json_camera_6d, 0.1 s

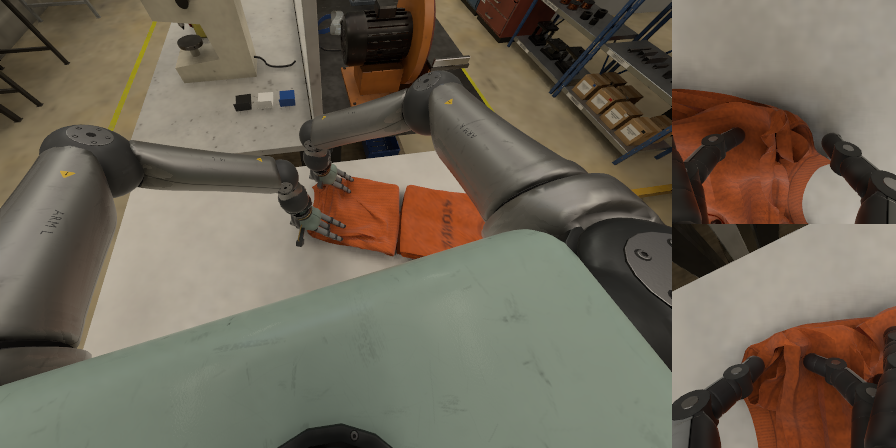R -33 -163 866, 9 11 99, 98 19 -11, 34, tips 0 -27 144, 23 89 139, 0 25 145, -23 88 140. L -79 17 780, 12 36 93, -97 -14 18, 69, tips 0 44 145, 23 -101 131, 0 -43 147, -23 -103 129. Base. Camera 736, 0 -44 -90
{"right": {"position": [-0.033, -0.163, 0.866], "rotation": [0.197, -0.976, 0.091, 0.976, 0.186, -0.110], "gripper": 0.034, "thumb": [0.000, -0.027, 0.144], "index": [0.023, 0.089, 0.139], "middle": [0.000, 0.025, 0.145], "ring": [-0.023, 0.088, 0.140]}, "left": {"position": [-0.079, 0.017, 0.780], "rotation": [-0.199, 0.922, -0.331, -0.973, -0.145, 0.181], "gripper": 0.069, "thumb": [0.000, 0.044, 0.145], "index": [0.023, -0.101, 0.131], "middle": [0.000, -0.043, 0.147], "ring": [-0.023, -0.103, 0.129]}, "base": [0.000, 0.000, 0.000]}

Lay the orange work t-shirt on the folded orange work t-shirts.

{"right": {"position": [-0.036, -0.163, 0.866], "rotation": [0.194, -0.977, 0.093, 0.977, 0.184, -0.104], "gripper": 0.033, "thumb": [0.000, -0.027, 0.143], "index": [0.023, 0.094, 0.137], "middle": [0.000, 0.026, 0.146], "ring": [-0.023, 0.092, 0.137]}, "left": {"position": [-0.079, 0.017, 0.780], "rotation": [-0.199, 0.922, -0.331, -0.973, -0.145, 0.180], "gripper": 0.070, "thumb": [0.000, 0.044, 0.145], "index": [0.023, -0.104, 0.129], "middle": [0.000, -0.042, 0.147], "ring": [-0.023, -0.103, 0.129]}, "base": [0.000, 0.000, 0.000]}
